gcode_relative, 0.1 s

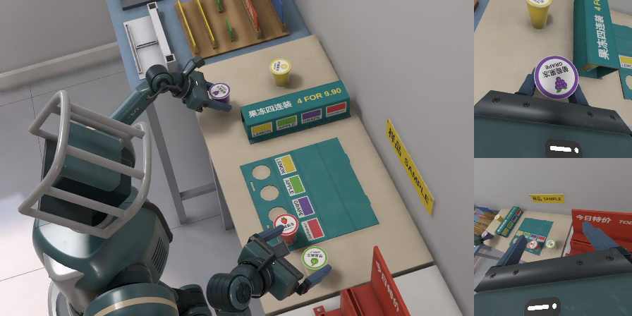R 394 -200 352, 75 43 -50, 46 -89 -7, 110. L 405 487 46, 76 -7 -65, -9 -100 0, 51. Base. Camera 195 -874 1594, 10 60 -80, 95 -29 -10

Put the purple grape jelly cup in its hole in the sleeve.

T2 G91 G1 X1.4 Y-12.4 Z19.3 A0.0 B0.0 C-2.6 S49.5
